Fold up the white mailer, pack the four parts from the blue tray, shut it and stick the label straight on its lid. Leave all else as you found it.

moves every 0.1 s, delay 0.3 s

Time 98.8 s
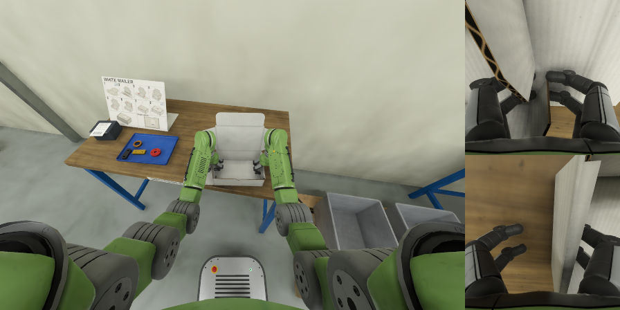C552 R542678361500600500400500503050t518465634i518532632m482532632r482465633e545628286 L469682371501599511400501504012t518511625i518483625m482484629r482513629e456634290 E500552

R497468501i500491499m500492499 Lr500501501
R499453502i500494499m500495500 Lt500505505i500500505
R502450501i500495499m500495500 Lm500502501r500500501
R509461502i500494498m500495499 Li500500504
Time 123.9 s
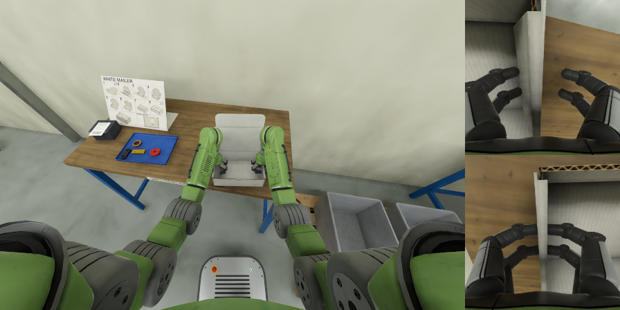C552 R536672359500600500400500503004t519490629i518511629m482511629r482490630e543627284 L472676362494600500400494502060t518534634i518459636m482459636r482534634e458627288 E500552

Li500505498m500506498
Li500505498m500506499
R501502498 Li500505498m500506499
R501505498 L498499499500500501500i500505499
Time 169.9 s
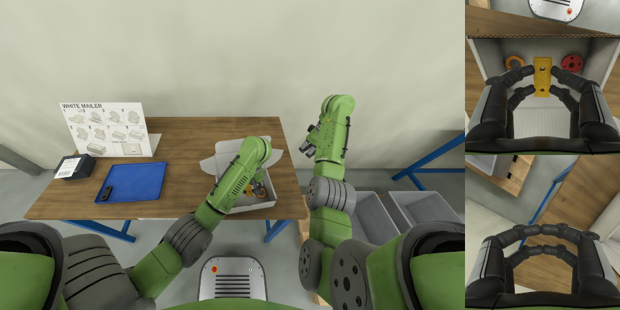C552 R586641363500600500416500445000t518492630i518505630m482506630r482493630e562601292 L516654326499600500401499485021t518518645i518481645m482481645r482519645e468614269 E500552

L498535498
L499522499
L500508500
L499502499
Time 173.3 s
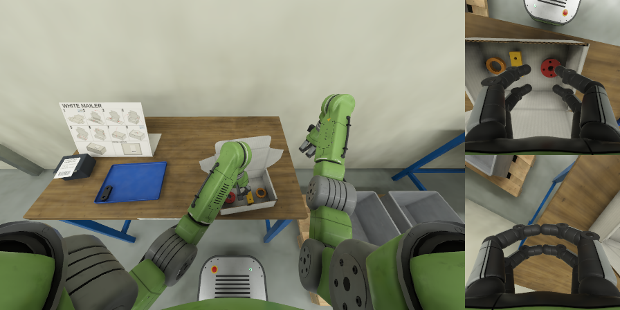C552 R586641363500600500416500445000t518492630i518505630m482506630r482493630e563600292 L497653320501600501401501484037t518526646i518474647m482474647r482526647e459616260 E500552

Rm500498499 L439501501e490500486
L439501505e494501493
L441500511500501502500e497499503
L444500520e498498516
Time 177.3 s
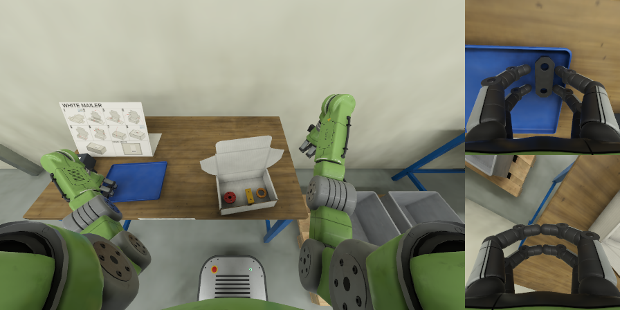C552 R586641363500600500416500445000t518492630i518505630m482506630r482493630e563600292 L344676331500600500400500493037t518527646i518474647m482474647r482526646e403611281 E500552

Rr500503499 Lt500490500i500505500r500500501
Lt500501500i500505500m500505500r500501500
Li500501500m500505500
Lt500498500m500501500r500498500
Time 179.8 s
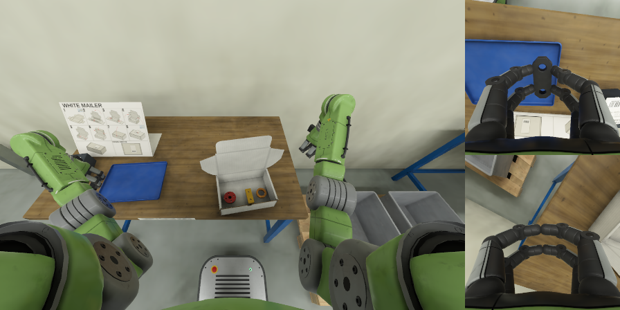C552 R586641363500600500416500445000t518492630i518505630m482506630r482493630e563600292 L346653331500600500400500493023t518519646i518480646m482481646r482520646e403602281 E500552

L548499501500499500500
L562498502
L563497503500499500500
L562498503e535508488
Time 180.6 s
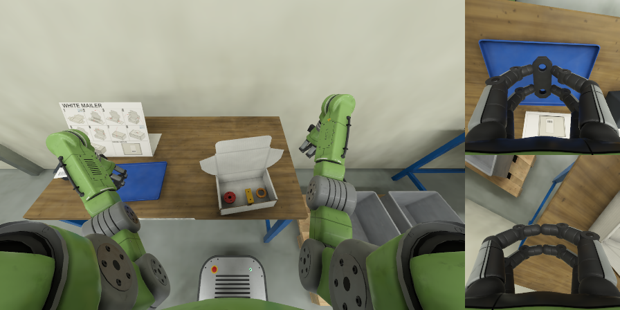C552 R586641363500600500416500445000t518492630i518505630m482506630r482493630e563601292 L373653333499600500400499492023t518519646i518480646m482481646r482520646e421609275 E500552

L561499502
L561499500500499499500
L560499496500499499500
L559499490
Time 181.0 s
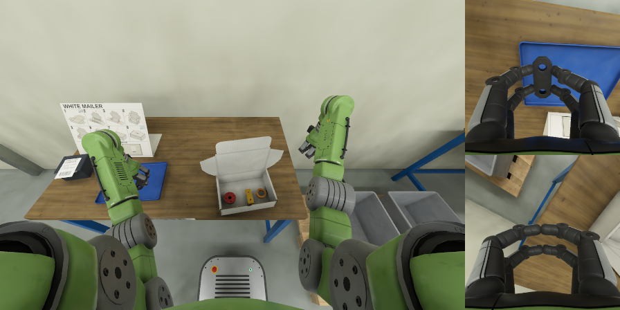C552 R586642363500600500416500445000t518492630i518505630m482506630r482493630e563602292 L397654334499600500400499491023t518519646i518480646m482481646r482520646e434612268 E500552

L558499484500499498500
L557499480500499498500
L556499479
L557499479499499499500
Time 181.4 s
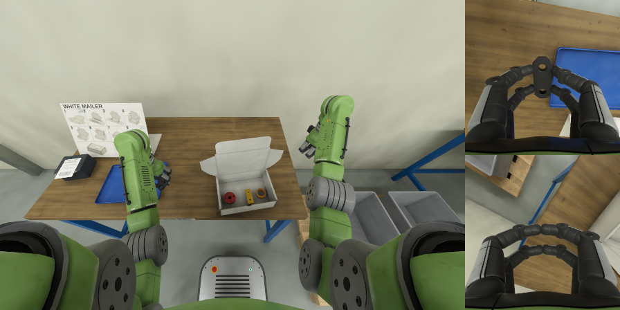C552 R586642363500600500416500445000t518492630i518505630m482506630r482493630e563602292 L421654333499600500401499489023t518519646i518480646m482481646r482520645e442615262 E500552

L557500479
L556500478499498499500
L556500478
L557499481500499499500
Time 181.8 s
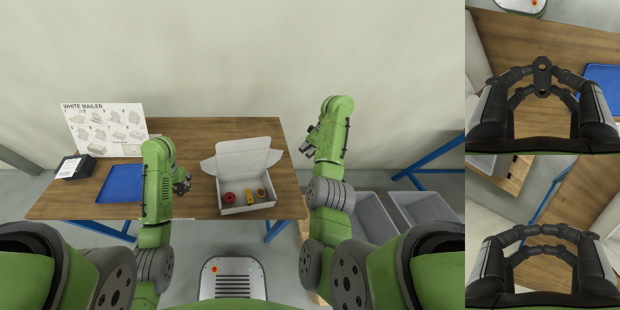C552 R586642363500600500416500445000t518492630i518505630m482506630r482493630e563602292 L446653324499600500401499488023t518519646i518480646m482481646r482520645e448617250 E500552

L558499484
L559499489500499499500
L559499495
L559499504
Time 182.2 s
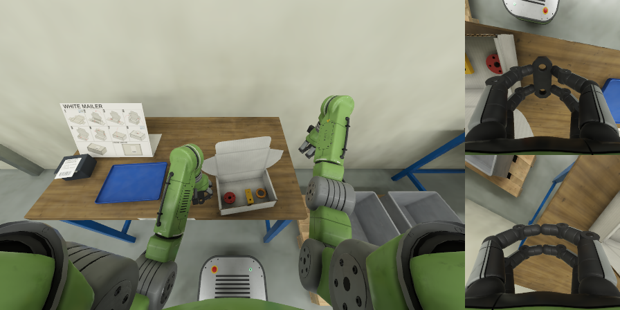C552 R586642363500600500416500445000t518492630i518505630m482506630r482493630e563602292 L466654317499600500401499486023t518519646i518480646m482481646r482520645e448619247 E500552

L556499513500499498500
L549498526500498498500
L539501535
L523518526
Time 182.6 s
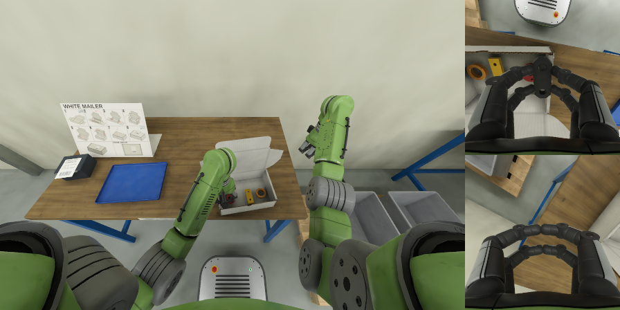C552 R586642363500600500416500445000t518492630i518505630m482506630r482493630e563602292 L490654315498600500401499485023t518519646i518480646m482481646r482520645e454619254 E500552

L509537510
L500548500
L498546498
L498535498
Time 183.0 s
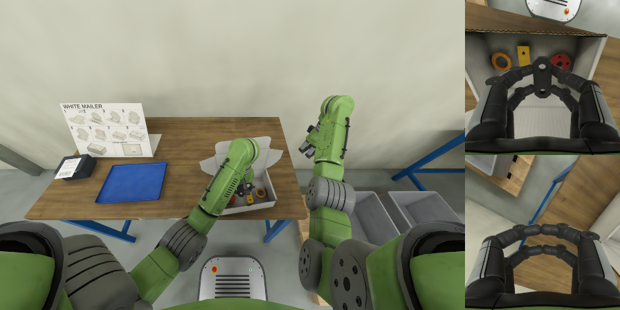C552 R586642363500600500416500445000t518492630i518505630m482506630r482493630e562602292 L506657326499600499401499483023t518519646i518480646m482481646r482520645e464621267 E500552

L500521498
L500509499
hold
hold
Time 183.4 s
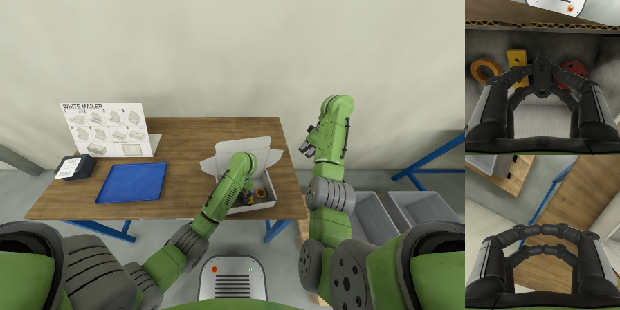C552 R586642363500600501416500445000t518492630i518505630m482506630r482493630e563602292 L507675327499600500401499484023t518519646i518480646m482481646r482520645e464633266 E500552

hold
L499502499t501477490i500531485m500530486r500471487
Lt500492497i500511496m500511496r500490497
Lt500501500i500500501m500499500r500501500
Rm500499499 Lt500501500i500499500
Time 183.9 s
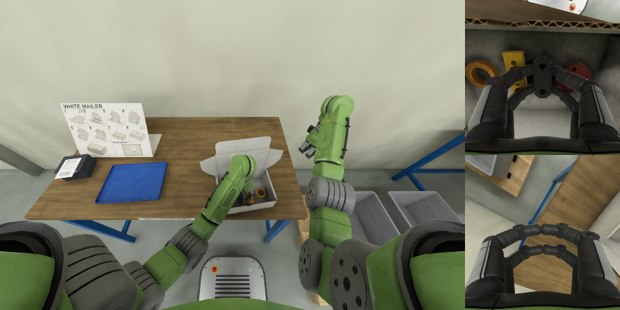C552 R586642363500600500416500445000t518492630i518505630m482506630r482493630e563602292 L507677327500600500401501484023t518519646i518480646m482481645r482520645e463634266 E500552

Lt500501500i500498500m500498500r500501500
Lt500501500i500498500m500498500r500501500
Lt500503500i500496500m500496500r500503500
Lt500503499i500495500m500496500
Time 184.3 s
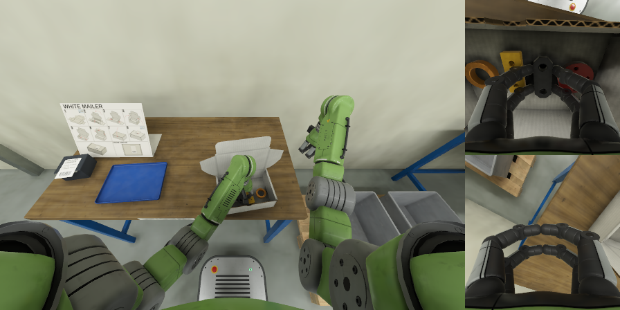C552 R586642363500600500416500445000t518492630i518505630m482506630r482493630e563602292 L507677327501600500401501484027t518522647i518479647m482480646r482523646e463634266 E500552

Lm500496500r500503499
Rm500498499 Lt500501500i500496500r500501500
L499496499m500497500
L499478499i500497500
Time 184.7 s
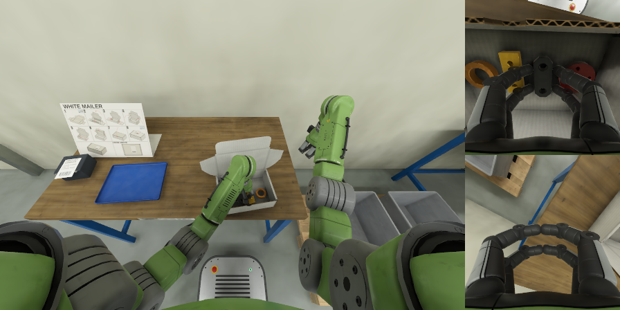C552 R586642363500600500416500445000t518492630i518505630m482507630r482493630e563602292 L507677327500600500401500484032t518524646i518477646m482477646r482525646e463634266 E500552

L500457499i500499500m500500501r500499500
L500445500i500501500
L500446497t500501500m500500501
L500460489r500500501
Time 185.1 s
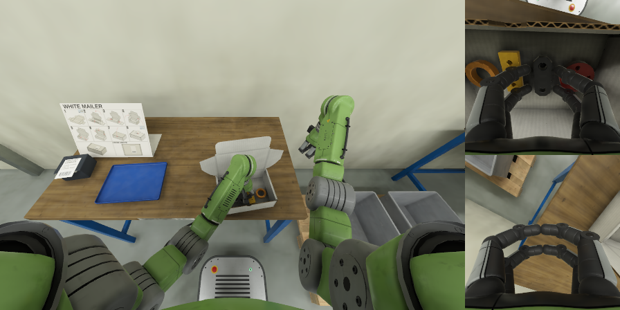C552 R586642363500600500416500445000t518492630i518505630m482507630r482493630e563602292 L507672326500600500401500484037t518525646i518473646m482474646r482526646e464631266 E500552

Rm500497499 L502477482i500500501
L501491485r500501500
L500496494
hold
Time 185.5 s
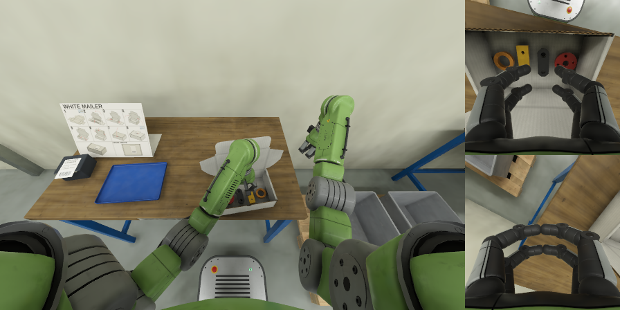C552 R586642363500600500416500445000t518492630i518505630m482507630r482493630e562602292 L507654325501600501401501483036t518526646i518474646m482474647r482526646e464620266 E500552

hold
hold
hold
L498500498
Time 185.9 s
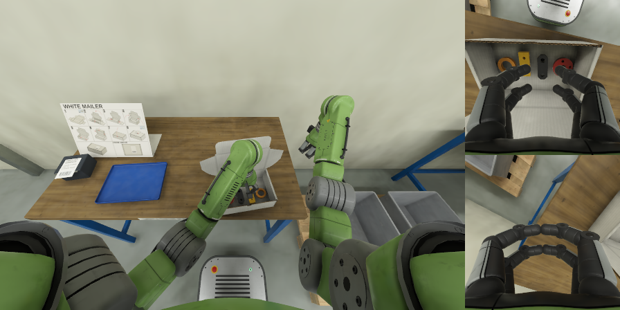C552 R586642363500600500416500445000t518492630i518505630m482506630r482493630e563602292 L508652322500600500401500484037t518526646i518474647m482474647r482526646e464618265 E500552

L497500498
hold
L498500499
Le499489499
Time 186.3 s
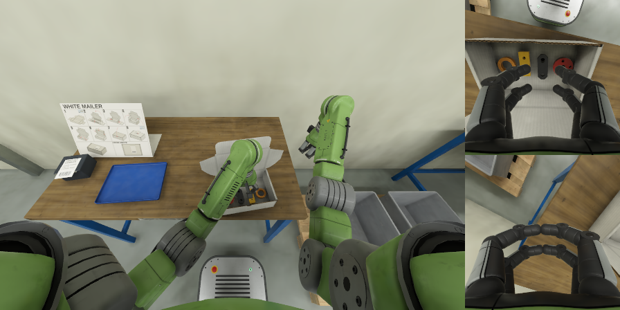C552 R586642363500600500416500445000t518492630i518505630m482506630r482493630e563602292 L507652322500600500401500484037t518526646i518474647m482474647r482527646e463618264 E500552

Le499489499
hold
hold
B499498501
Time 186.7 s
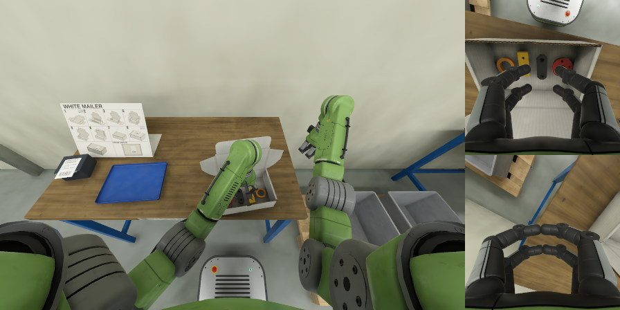C552 R586642363500600500416500445000t518492630i518505630m482506630r482493630e563602292 L507653322500600500401500484037t518526646i518474647m482474647r482527646e463618264 E500552

B493491506
B484480514
B474468522
Ri500497499 B467459528
B463453532
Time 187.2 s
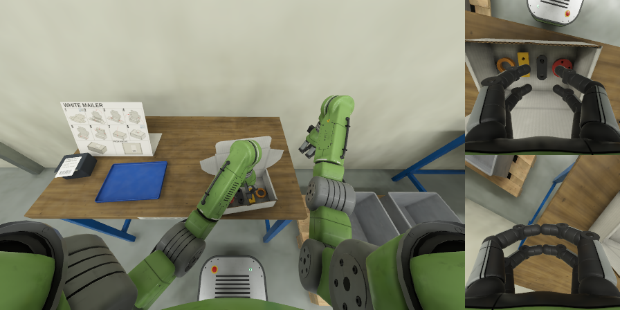C552 R586642362500600500416500445000t518492630i518505630m482506630r482493630e564601291 L508653321501600500401500484037t518526646i518474647m482474647r482527646e464618264 E500552

B462450534
B464452532
B468459528
B475469522
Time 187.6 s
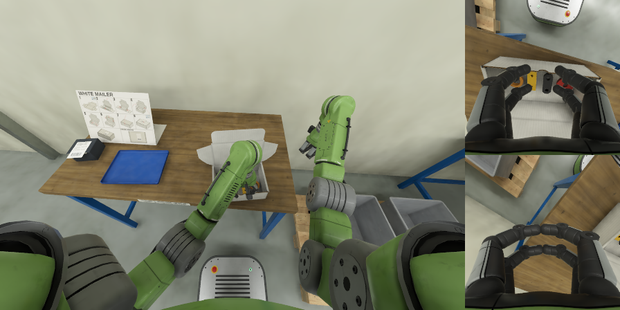C552 R586642363500600501416500445000t518492630i518504630m482506630r482493630e562602293 L507652322500600501401500484037t518526646i518474647m482474647r482527646e463618265 E500552

B484480515
B493491506
hold
hold
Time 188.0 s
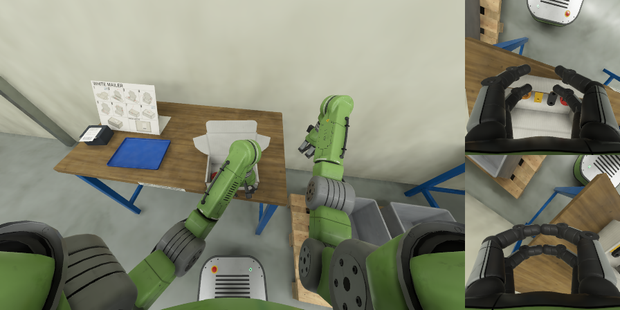C552 R585642364499600501416500445000t518492630i518504630m482506630r482493630e560602294 L506652322500600500401500484037t518526646i518474647m482474647r482527646e460618267 E500552

hold
hold
Rm500498498
hold
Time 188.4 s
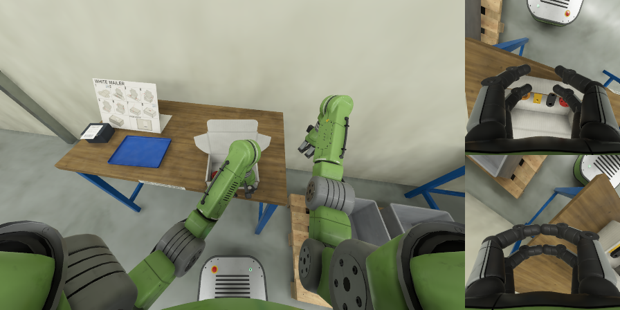C552 R586642363500600500416500445000t518492630i518504630m482506630r482493630e563602292 L507653322500600500401500484037t518526646i518474647m482474647r482527646e464618264 E500552

Ri500498499
Rm500498499
hold
hold
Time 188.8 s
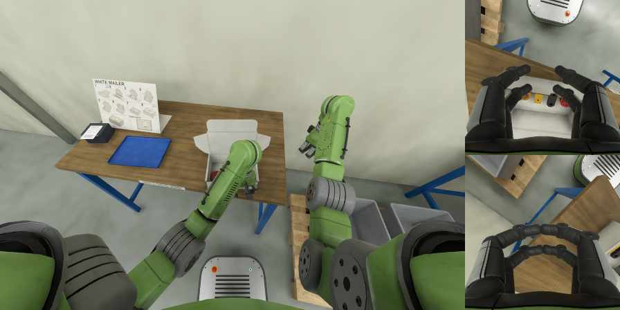C552 R586642363500600501416500445000t518492630i518504630m482506630r482493630e562602292 L507652322500600500401500484037t518526646i518474647m482474647r482527646e463618264 E500552

Lt500503501i500497501m500496501r500503501
Lt500516504i500485503m500484503r500515504
Lt500528504i500468503m500468503r500532504
Lt500540499i500462500m500462500r500537500
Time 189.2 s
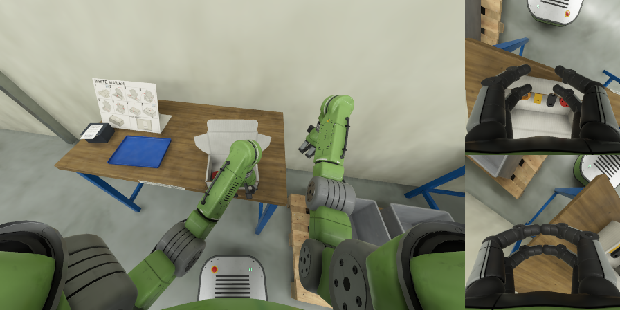C552 R586642363500600500416500445000t518492630i518504630m482507630r482493630e563602292 L507653322500600500401500484037t518526646i518474647m482474647r482527646e463618264 E500552

Lt500533496i500467496m500467496r500532496
Lt500518496i500481496m500481496r500519496
Lt500506498
hold
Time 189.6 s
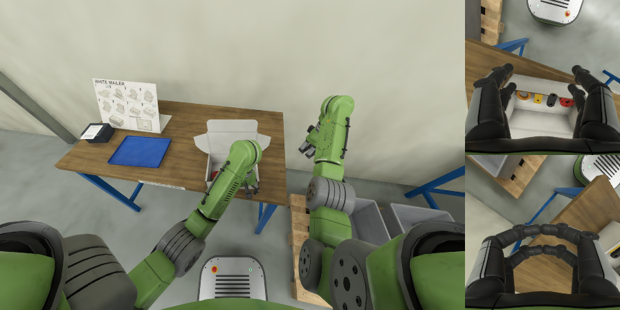C552 R586642363500600500416500445000t518492630i518504630m482507630r482493630e563602292 L507653322500600500401500484117t518568648i518435649m482434649r482565649e463618264 E500552

hold
R500498497501499500500 L497499499500501500500t500499500m500501500
R502492489505494500500 L484496504501508500500t500489500i500506500m500506500r500494500
R504485480509488499500 L471493509501515499500t500487500i500511500m500511500r500488500
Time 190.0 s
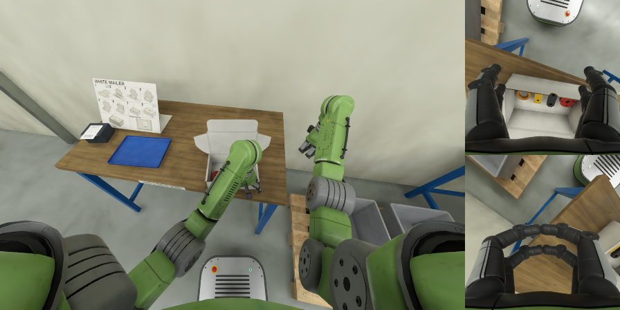C552 R586642363500600500416500445000t518492630i518504630m482507630r482493630e563602292 L507653322500600500401500484126t518574646i518426647m482426647r482574647e463618264 E500552

R505480474511485498500 L463491510502518499500t500489500i500511500m500511500r500489500
R504479474511485498500 L461491510502519499500t500493500i500510500m500511500r500490500
R503480475511485498500e499504484 L462491511502519499500t500495500i500511500m500511500r500490500e487487495
R501480478511484497500e496509475 L462492513502519500500t500496500i500511500m500511500r500490500e489490497
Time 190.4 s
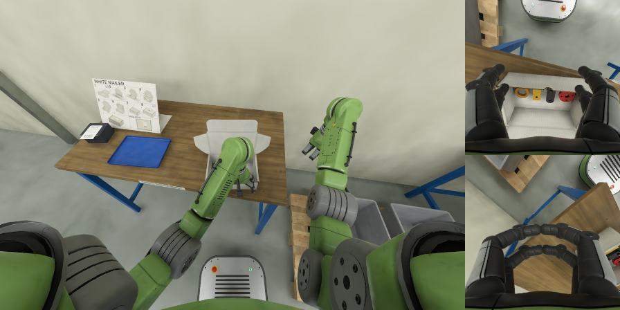C552 R587639358500600509423506437000t518492630i518504630m482507630r482493630e562603286 L500651324501600501400501497111t518562647i518435647m482435647r482565647e460617263 E500552

R496480481511484496500e494509476 L463492513502519500500t500495500i500510500m500511500r500490500e490495499
R489479484510484495500e492508479 L463492512502519500500t500494500i500511499m500511498r500489499e491498501
R478476489508485495500e491505486 L463491511503519500500t500493500i500511494m500511493r500489495e492496501
R467475495507485495500m500497499e489505493 L462491511503519500500t500492500i500511490m500512488r500489490e492498503
